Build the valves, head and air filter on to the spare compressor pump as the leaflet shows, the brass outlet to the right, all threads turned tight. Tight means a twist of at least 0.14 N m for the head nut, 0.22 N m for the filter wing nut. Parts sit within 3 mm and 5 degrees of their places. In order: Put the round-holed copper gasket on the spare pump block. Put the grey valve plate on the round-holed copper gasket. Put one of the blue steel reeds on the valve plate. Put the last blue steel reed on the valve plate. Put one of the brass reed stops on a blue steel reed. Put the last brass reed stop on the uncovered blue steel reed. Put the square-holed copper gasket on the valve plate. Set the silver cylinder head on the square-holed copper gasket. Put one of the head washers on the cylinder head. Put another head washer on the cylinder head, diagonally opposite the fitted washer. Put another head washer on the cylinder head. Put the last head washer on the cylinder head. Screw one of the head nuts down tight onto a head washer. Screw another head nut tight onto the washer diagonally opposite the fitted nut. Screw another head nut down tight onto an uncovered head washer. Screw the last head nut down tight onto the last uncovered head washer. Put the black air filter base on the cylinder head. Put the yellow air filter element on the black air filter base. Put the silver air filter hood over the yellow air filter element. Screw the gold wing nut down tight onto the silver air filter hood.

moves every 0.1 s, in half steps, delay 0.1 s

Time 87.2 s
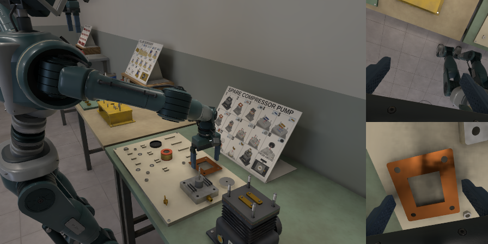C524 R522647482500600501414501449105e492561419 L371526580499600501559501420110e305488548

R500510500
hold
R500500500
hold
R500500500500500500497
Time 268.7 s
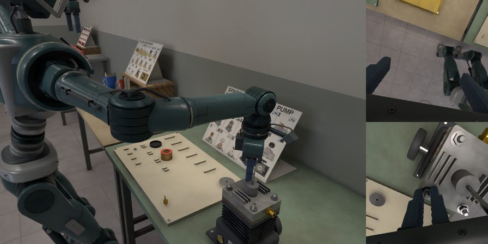C524 R543605398501600500468501405012e473548368 L371526580499600501559501420110e306489548

R500500500500600500500
R500500500500612500500
R500500500500612500500
R500500500500612500500
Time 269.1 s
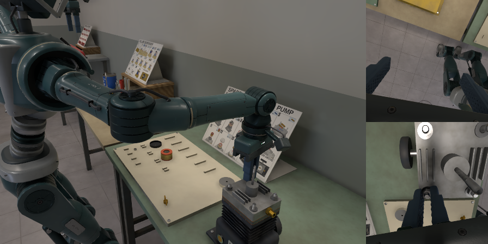C524 R543605398501600500420501440012e473548368 L371526580499600501559501420110e306489548

R500500500500612500500
R500500500500612500500
R500500500500612500500
R500500500500612500500
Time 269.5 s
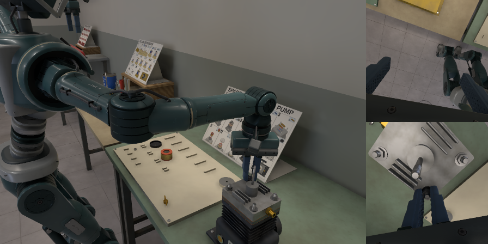C524 R543605398500600501401500516012e473549368 L371526580499600501559501420110e306489548

R500500500500612500500e499494497
R500500500500614500500
R500500500500614500500
R500500500500612500500
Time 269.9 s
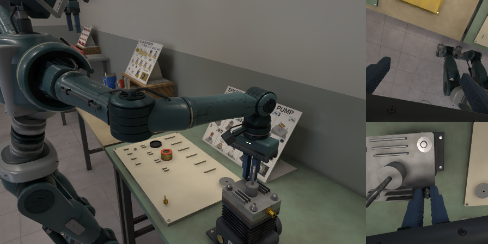C524 R543605398501600501443500582012e473548368 L371526580499600501559501420110e306489548

R500500500500612500500
R500500500500612500500
R500500500500612500500
R500500500500612500500
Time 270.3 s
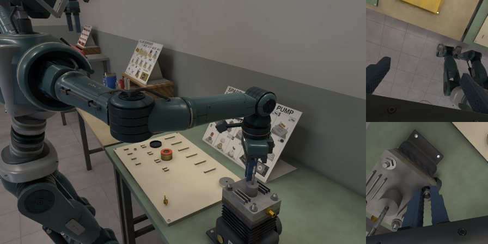C524 R543605398501600501520499598012e473548368 L371526580499600501559501420110e306489548

R500500500500614500500
R500500500500614500500
R500500500500612500500
R500500500500612500500
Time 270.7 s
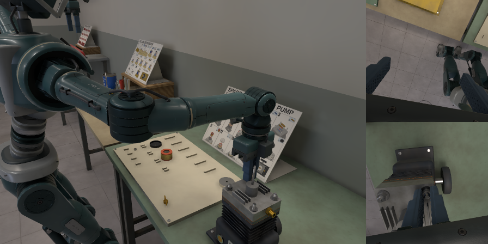C524 R543605398501600501579499561012e473548368 L371526580499600501559501420110e306489548

R500500500500612500500
R500500500500612500500
R500500500500612500500
R500500500500614500500
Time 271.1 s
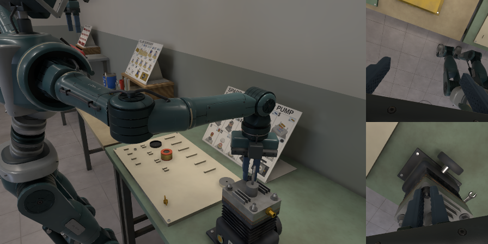C524 R543605398501600501597499476012e473548368 L371526580499600501559501420110e306489548

R500500500500590500500
R500500500500546500500
hold
hold
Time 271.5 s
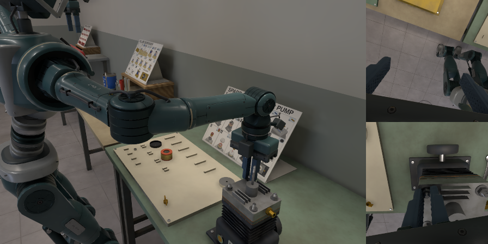C524 R543606398501600500567499425012e473549368 L371526580499600501559501420110e306489548

R500500500502500501510
R500500500502500501505
hold
hold
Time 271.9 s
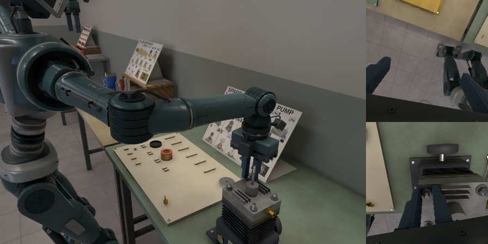C524 R543606398501600501566500425017e473549368 L371526580499600501559501420110e306489548

R500498500500498500500e501492498
R500490500500484500500
R500484500500464500500
R498488499500432500500
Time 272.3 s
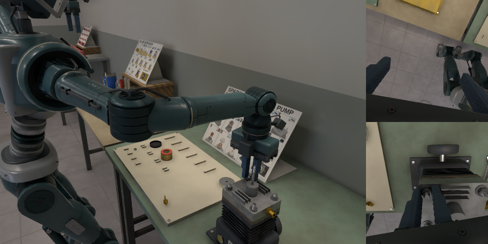C524 R543605398501600501569500428017e473548368 L371526580499600501559501420110e306489548

R500496500500404500500
R500500500498388499500
R500500500498384499500
R500500500500384500500
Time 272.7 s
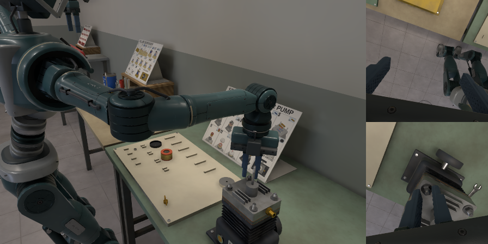C524 R543603398501600501596500471017e473548368 L371526580499600501559501420110e306489548

R500500500500384500500
R500502500500384500500
R500500500500386500500
R500500500500386500500
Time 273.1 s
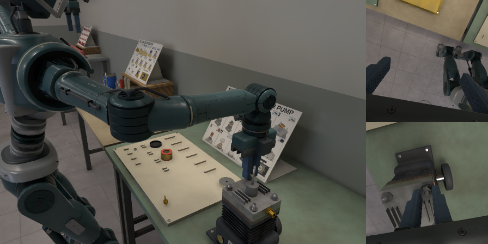C524 R543603398501600501580499560017e473548368 L371526580499600501559501420110e306489548

R500500500500386500500
R500500500500384500500
R500500500500384500500
R500500500500386500500
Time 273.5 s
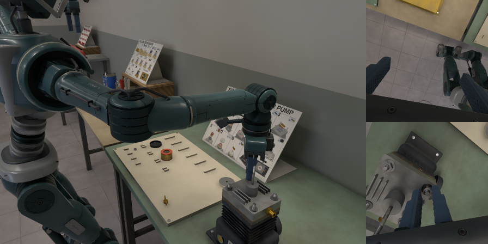C524 R543603398501600501511499599017e473548368 L371526580499600501559501420110e306489548

R500500500500386500500
R500500500500384500500
R500500500500384500500
R500500500500386500500
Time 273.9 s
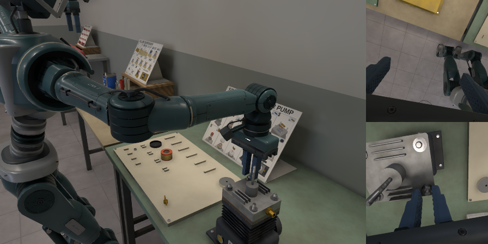C524 R543603398501600501434500576017e473548368 L371526580499600501559501420110e306489548

R500500500500386500500
R500500500500384500500e501494498
R500500500500384500500
R500498500500386500500
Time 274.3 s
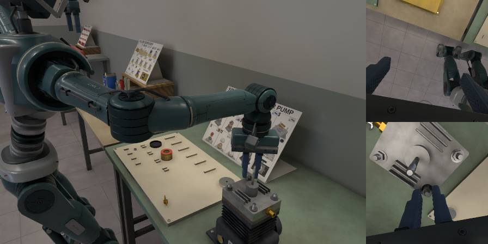C524 R543603398501600500400501503017e473548368 L371526580499600501559501420110e306489548

R500500500500386500500
R500500500500384500500
R500502500500388500500
R500510500500414500500
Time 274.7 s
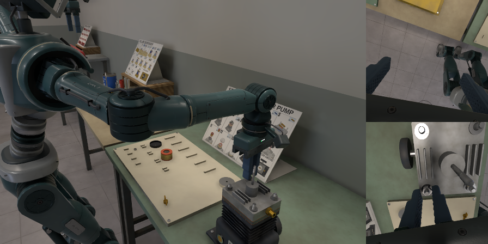C524 R543603398501600501430501429017e473548368 L371526580499600501559501420110e306489548

R500516500500444500500
R500512500500474500500
R500504500500492500500
hold
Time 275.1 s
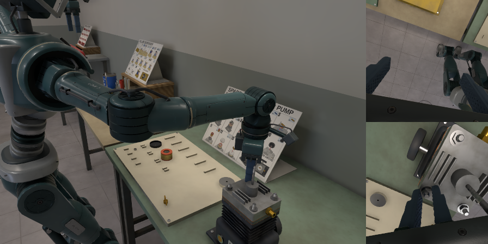C524 R543605398501600501468501405017e473548368 L371526580499600501559501420110e306489548

hold
R500500500500500500483
hold
hold
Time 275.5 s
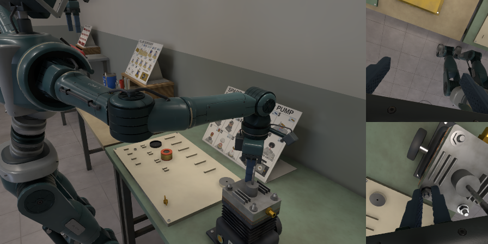C524 R543605398501600501468501405013e473548368 L371526580499600501559501420110e306489548

hold
R500500500500524500500
R500500500500568500500
R500500500500600500500
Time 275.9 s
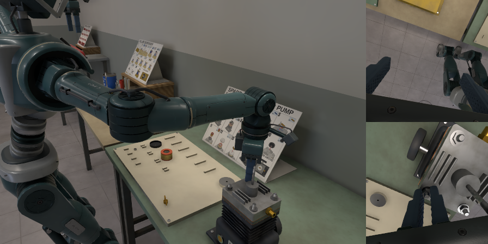C524 R543605398501600501463501407012e473548368 L371526580499600501559501420110e306489548

R500500500500610500500
R500500500500612500500
R500500500500612500500
R500500500500612500500
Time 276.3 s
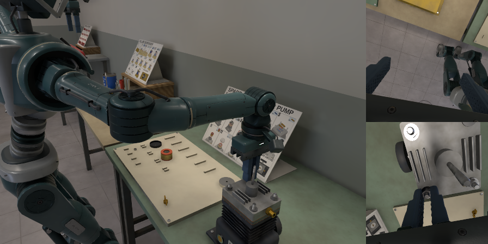C524 R543605398501600501410501457012e473548368 L371526580499600501559501420110e306489548

R500500500500612500500
R500500500500612500500
R500500500500612500500
R500500500500612500500e501492498
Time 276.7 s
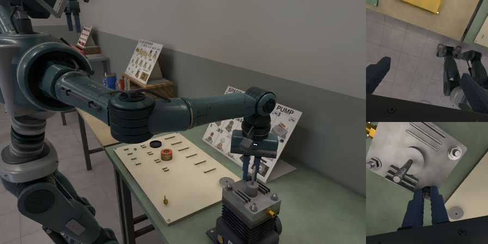C524 R543606398501600500406501535012e473549368 L371526580499600501559501420110e306489548

R500500500500612500500
R500500500500612500500
R500500500500614500500
R500500500500612500500
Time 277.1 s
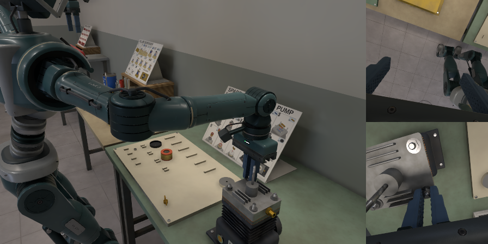C524 R543605398501600501461500592012e474548368 L371526580499600501559501420110e306489548

R500500500500612500500
R500500500500612500500
R500500500500614500500
R500500500500612500500
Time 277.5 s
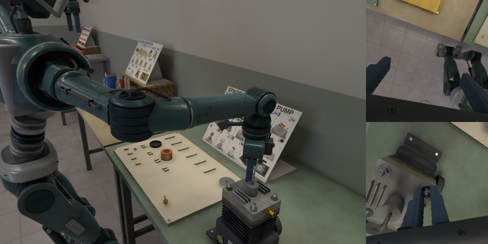C524 R543606398501600501530499595012e474548368 L371526580499600501559501420110e306489548

R500500500500612500500
R500500500500614500500
R500500500500612500500
R500500500500612500500
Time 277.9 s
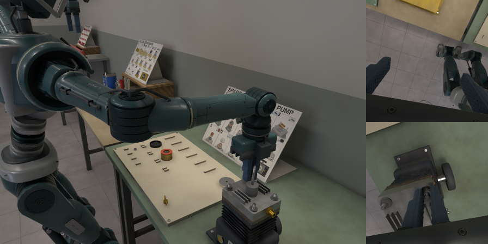C524 R543606398501600501594499535012e473548368 L371526580499600501559501420110e306489548

R500500500500612500500
R500500500500612500500
R500500500500612500500
R500500500500588500500
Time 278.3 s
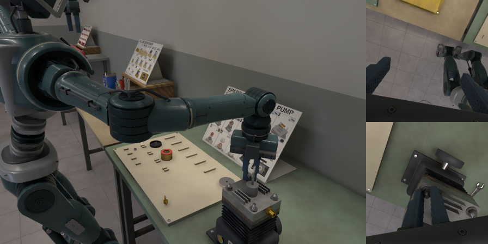C524 R543606398501600501594499466012e473548368 L371526580499600501559501420110e306489548

R500500500500546500500
R500500500500514500500
hold
hold
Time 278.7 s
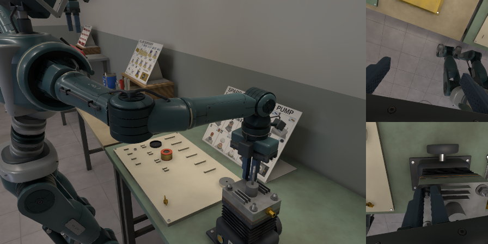C524 R543606398501600501566500425012e473548368 L371526580499600501559501420110e306489548

R500500500500500500510
R500500500500500500505
hold
hold
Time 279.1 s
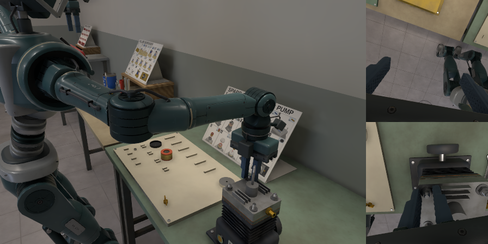C524 R543606398501600501566500425017e473548368 L371526580499600501559501420110e306489548

R500496500500490500500
R500490500500476500500
R500486500500448500500
R500492500500416500500
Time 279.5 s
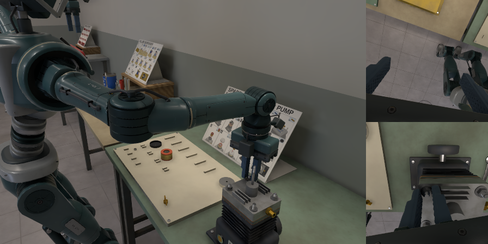C524 R543605398501600501569500428017e473548368 L371526580499600501559501420110e306489548

R503496499500394500500
R500500500500386500500
R500502500500384500500
R500502500500384500500
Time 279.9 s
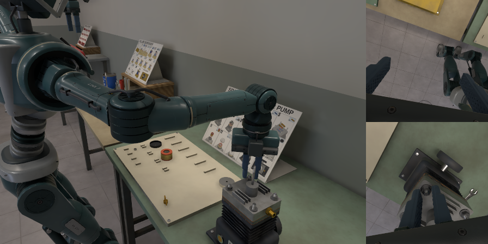C524 R543604398501600501600499491017e473548368 L371526580499600501559501420110e306489548

R500500500500384500500
R500500500500384500500e501494498
R500500500500386500500
R500498500500386500500
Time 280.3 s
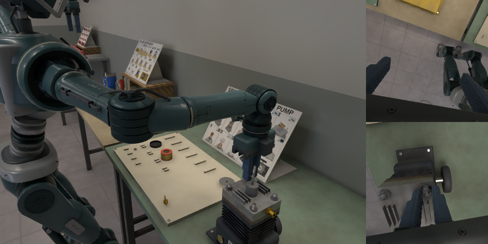C524 R543604398500600501574499568017e473548368 L371526580499600501559501420110e306489548

R500500500500386500500
R500500500501384498500
R500500500501384498500
R500500500500384500500
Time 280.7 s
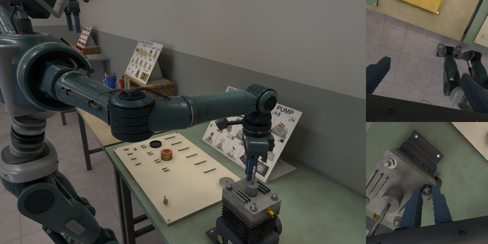C524 R543604398501600501501499600017e473548368 L371526580499600501559501420110e306489548

R500500500500386500500
R500500500500384500500
R500500500500384500500
R500500500500386500500
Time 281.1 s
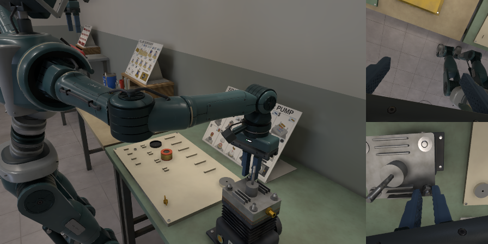C524 R543604398501600501427500568017e473548368 L371526580499600501559501420110e306489548

R500500500500386500500
R500500500500386500500
R500500500500384500500
R500500500500384500500
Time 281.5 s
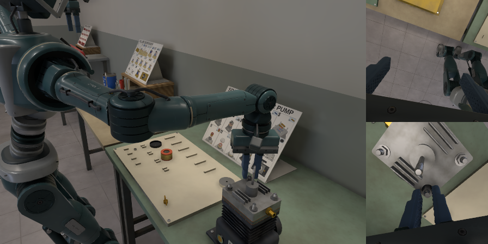C524 R543604398501600501400501493017e473548368 L371526580499600501559501420110e306489548

R500500500500384500500
R500500500500386500500
R500506500500402500500e501494498
R500516500500428500500
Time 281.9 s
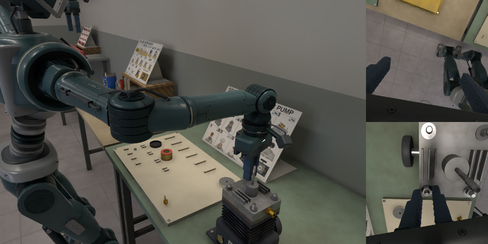C524 R543604398501600501437501422017e473548368 L371526580499600501559501420110e306489548

R500516500500460500500
R500510500500482500500
R500502500500496500500
hold
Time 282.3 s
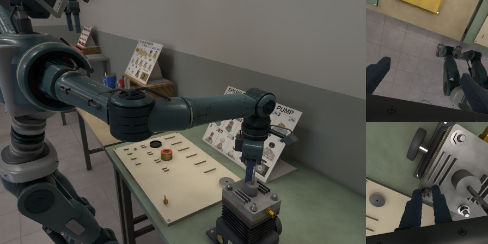C524 R543606398501600501468501405017e473548368 L371526580499600501559501420110e306489548

hold
hold
R500502500500500500483
hold
hold
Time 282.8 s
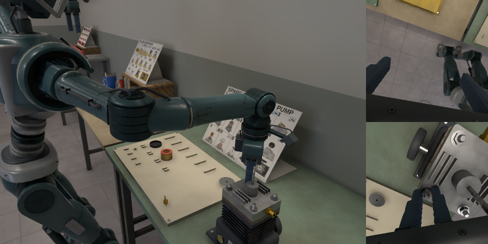C524 R543606398501600501468501405013e473548368 L371526580499600501559501420110e306489548

hold
R501502498500524500500
R501502498500568500500
R500502500500602500500
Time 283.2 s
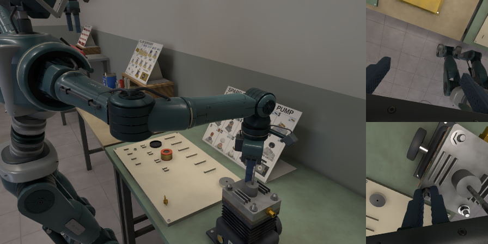C524 R543606398501600501463501407012e473548368 L371526580499600501559501420110e306489548

R500502500500612500500
R501504498500612500500
R501504498500614500500
R501504498500614500500
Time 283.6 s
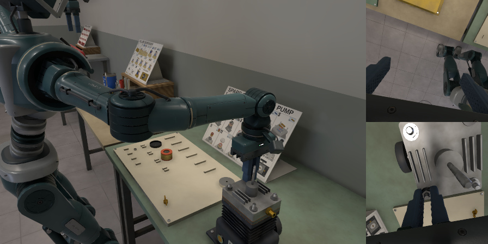C524 R543606398501600501409501458012e473548368 L371526580499600501559501420110e306489548

R501504498500614500500
R500504500500614500500
R500504500500614500500
R500504500500614500500
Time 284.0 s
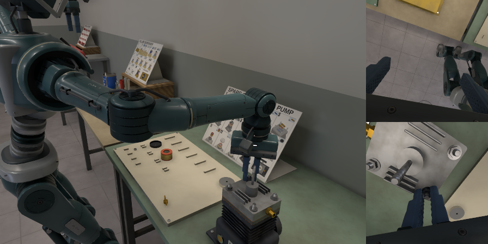C524 R543606398501600501407501537012e473548368 L371526580499600501559501420110e306489548

R500504500500614500500
R500504500500614500500
R500504500500614500500
R500504500500612500500
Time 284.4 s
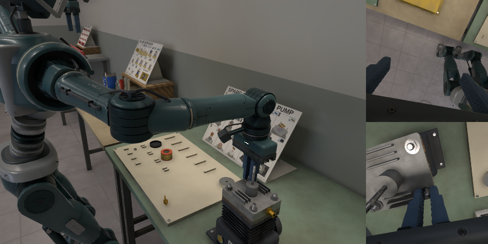C524 R543606398501600501463500593012e473549368 L371526580499600501559501420110e306489548

R500504500500614500500
R500504500500614500500
R500504500500614500500e501494498
R500504500500602500500
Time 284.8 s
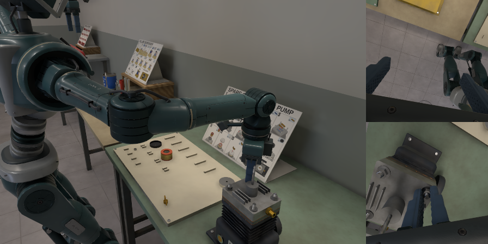C524 R543606398501600501542499591012e473549368 L371526580499600501559501420110e306489548

R500504500500578500500
R500504500500560500500
R500504500500552500500
R500504500500552500500
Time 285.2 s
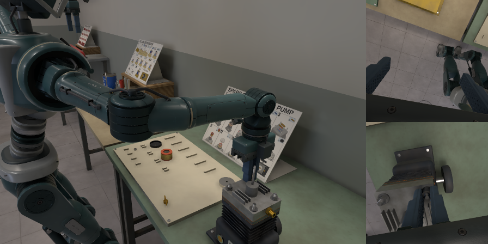C524 R543606398501600500583499556012e473548368 L371526580499600501559501420110e306489548

R500504500500552500500
R500504500500542500500
R500504500500524500500
hold
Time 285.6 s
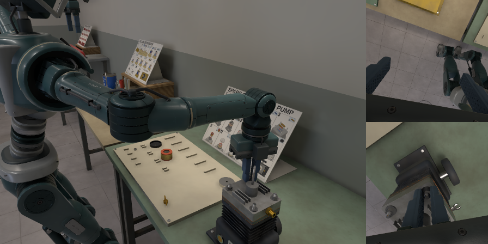C524 R543606398501600501598499521012e473548368 L371526580499600501559501420110e306489548

hold
R500504500500500500510
R500504500500500500509
hold
